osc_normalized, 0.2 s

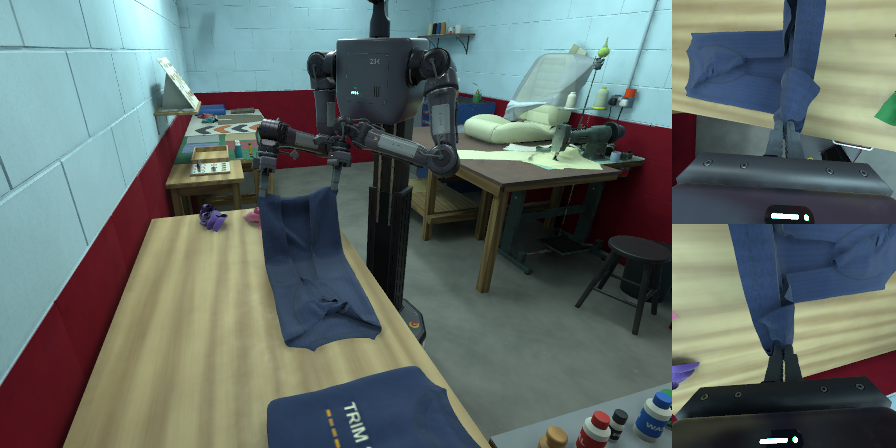R 496 -174 1034, 36 4 -93, 59 77 26, 3. L 305 -18 1033, 36 4 -93, -59 -76 -26, 4. Base. Camera 1316 680 1463, -75 -51 -42, -56 83 0

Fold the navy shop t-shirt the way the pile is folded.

[-0.006, -0.010, 0.001, 0.000, 0.000, 0.000, 0.98, -0.006, -0.010, 0.001, 0.000, 0.000, 0.000, 0.89, 0.022, 0.023, 0.000]
